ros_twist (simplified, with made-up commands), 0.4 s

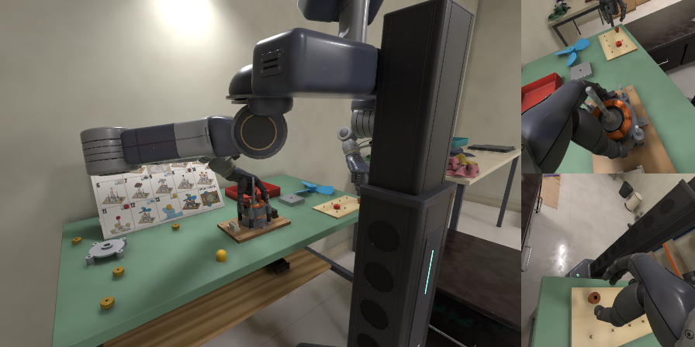R 192 -369 67, -3 2 -100, -86 50 3, 45, tips 15 17 124, 24 77 126, 7 77 126, -10 41 66, -22 39 59. L 320 63 77, -31 -4 -95, -7 100 -2, 82, tips 15 4 125, 24 -94 126, 6 -93 125, -10 -43 56, -22 -42 51. Base. Camera -312 503 388, 78 -58 -26, -60 -80 -2

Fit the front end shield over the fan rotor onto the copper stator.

right_twist: {linear: {x: 0.000, y: 0.000, z: 0.000}, angular: {x: 0.00, y: 0.00, z: 0.00}}
right_gripper: {position: 0.045}
right_thumb: {thumb_x: 0.000, thumb_y: 0.000, thumb_z: 0.000}
right_index: {index_x: 0.000, index_y: 0.000, index_z: 0.000}
right_middle: {middle_x: 0.000, middle_y: 0.000, middle_z: 0.000}
right_ring: {ring_x: 0.000, ring_y: 0.000, ring_z: 0.000}
right_little: {little_x: 0.000, little_y: 0.000, little_z: 0.000}
left_twist: {linear: {x: -0.001, y: 0.004, z: 0.149}, angular: {x: 0.00, y: 0.00, z: 0.00}}
left_gripper: {position: 0.096}
left_thumb: {thumb_x: -0.001, thumb_y: 0.021, thumb_z: -0.003}
left_index: {index_x: 0.000, index_y: -0.021, index_z: 0.000}
left_middle: {middle_x: 0.000, middle_y: -0.030, middle_z: 0.000}
left_ring: {ring_x: 0.001, ring_y: 0.001, ring_z: 0.008}
left_little: {little_x: -0.002, little_y: 0.000, little_z: 0.006}
cmd_vel: {linear: {x: 0.000, y: 0.000}, angular: {z: 0.000}}
